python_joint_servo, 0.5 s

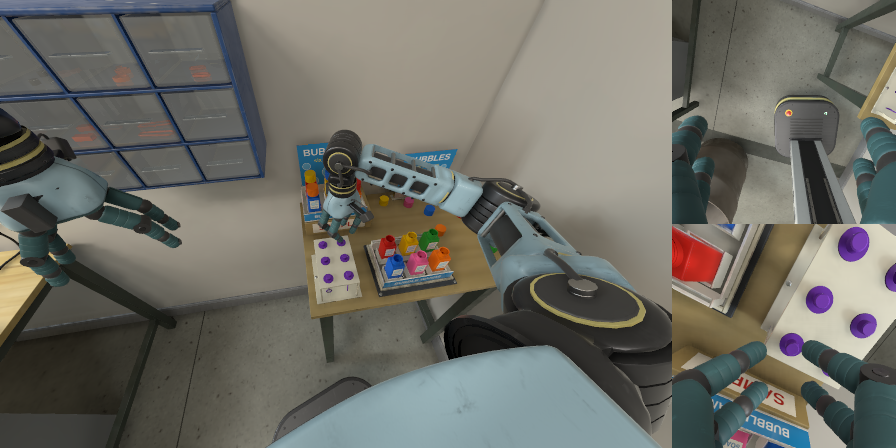R joints 58 51 -56 110 -106 105 129, 447 -218 124, -2 0 -100, -21 98 0, 26, tips 18 -21 131, 19 21 131, -19 22 131, -19 -21 131. L joints 119 44 -94 105 -66 100 -27, 423 154 316, 0 0 -100, 0 -100 0, 112, tips 19 66 131, 19 -66 131, -19 -66 131, -19 66 131. Torso joints 661. Base. Camera 123 -35 577, 58 -30 -76, -46 -89 0
right.servo_j([1.006, 0.885, -0.970, 1.924, -1.843, 1.826, 2.255])
right.gripper.move(0.026)
right.move_thumb(0.018, -0.021, 0.131)
right.move_index(0.019, 0.021, 0.131)
right.move_middle(-0.019, 0.022, 0.131)
right.move_ring(-0.019, -0.021, 0.131)
left.servo_j([2.074, 0.767, -1.634, 1.837, -1.145, 1.751, -0.473])
left.gripper.move(0.112)
left.move_thumb(0.019, 0.066, 0.131)
left.move_index(0.019, -0.066, 0.131)
left.move_middle(-0.019, -0.066, 0.131)
left.move_ring(-0.019, 0.066, 0.131)
torso.move(0.661)
base.move(0.000, 0.000, 0.000)

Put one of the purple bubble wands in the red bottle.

right.servo_j([1.045, 0.850, -1.014, 1.892, -1.851, 1.808, 2.285])
right.gripper.move(0.024)
right.move_thumb(0.018, -0.020, 0.131)
left.servo_j([2.076, 0.766, -1.632, 1.833, -1.142, 1.754, -0.475])
torso.move(0.659)
